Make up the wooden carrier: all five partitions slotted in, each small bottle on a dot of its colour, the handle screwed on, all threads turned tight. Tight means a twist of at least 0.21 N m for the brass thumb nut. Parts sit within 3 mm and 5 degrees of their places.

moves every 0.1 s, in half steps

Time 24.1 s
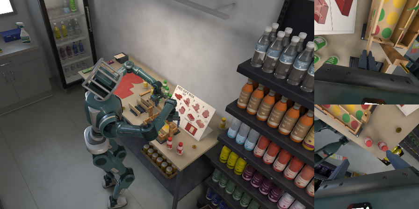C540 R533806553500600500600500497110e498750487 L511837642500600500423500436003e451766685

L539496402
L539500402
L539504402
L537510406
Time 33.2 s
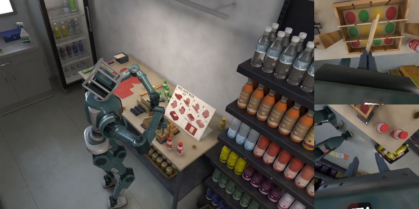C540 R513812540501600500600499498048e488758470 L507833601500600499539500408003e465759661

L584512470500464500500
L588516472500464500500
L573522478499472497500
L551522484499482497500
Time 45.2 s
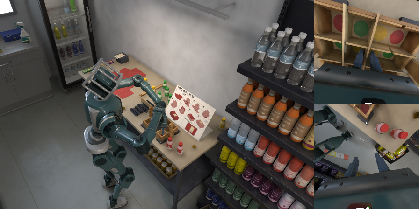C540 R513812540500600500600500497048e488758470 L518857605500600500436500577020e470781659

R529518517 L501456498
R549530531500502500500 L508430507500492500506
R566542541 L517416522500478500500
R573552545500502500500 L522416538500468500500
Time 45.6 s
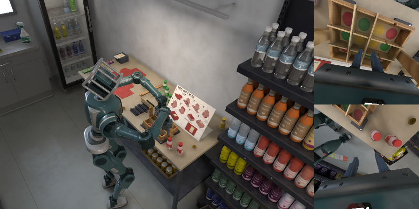C540 R525819547500600500600500496048e494756477 L520842608500600500429500570026e469775661

R573558545e545500561 L523430553500464500500
R559556537501502498500e537504552 L517446563500462500500
R540550523e525510533 L506460569500462500500
R519536511e513510517 L495470569500462500500
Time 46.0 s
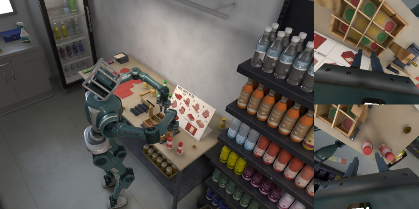C540 R535830553500600499600500495048e502757488 L523831621500600500412501548026e465769667

R507518504 L484480567500462500500
L478486566500462500500
L472492564500462500500
L467498560500462500500e461488547
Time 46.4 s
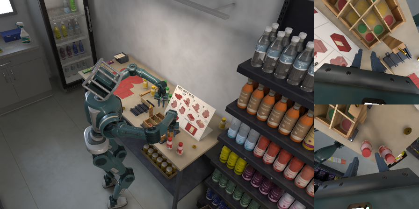C540 R536831554501600500600499495048e503758489 L518828635501600500402501522026e458766677

L462502557500464500500e457488547
L460502553500464500500
L457506554499462502500
L458508552500462500500
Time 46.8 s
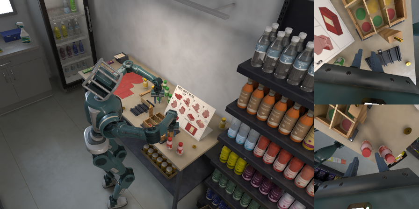C540 R536831553501600500600499495048e503758489 L510829647501600499400501494026e448765687

L457512554500462500500
L455514553500462500500
L453514553499464502500
L450518554501464503500
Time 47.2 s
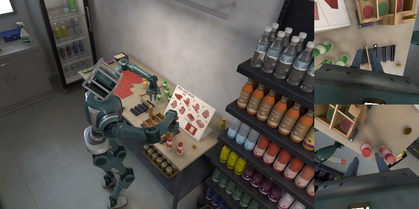C540 R536831554501600500600499495048e503758489 L501832656501600499404501471026e437766696

L451522557502462501500
L449526560500462500500e437508533
L448532565500464500500e433510531
L455536562500468500500
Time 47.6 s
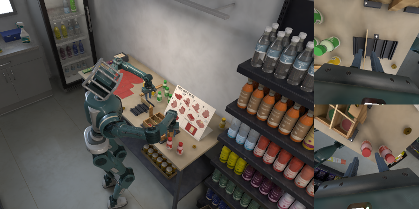C540 R536831554501600500600499495048e503758489 L489838671501600500418501443026e424768703

L467538548500476500500
L483528529502484501500
L493514512
hold
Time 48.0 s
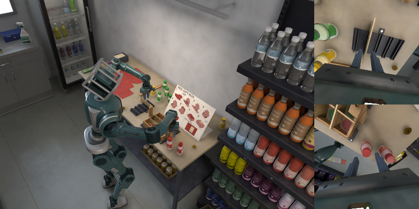C540 R536831553501600500600499495048e503758489 L486843676501600500423501436026e419771705

hold
hold
L500518500
L500538500
L500548500499502502500
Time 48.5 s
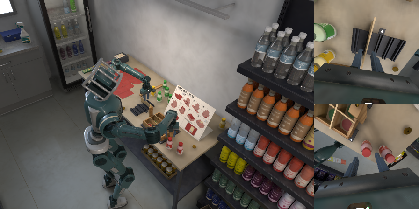C540 R536831553501600500600499495048e503758489 L486845676500600500423501436026e419772705

L500544500
L500542500
L500538500
L500522500
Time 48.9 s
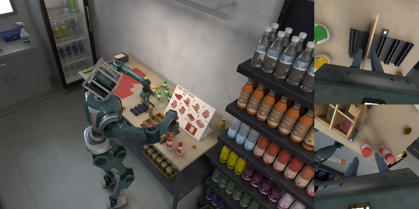C540 R536831554501600500600499495048e503758489 L486856676500600500423500437026e421776705

L500506500
L500500500
L500500500500500500474
hold
hold
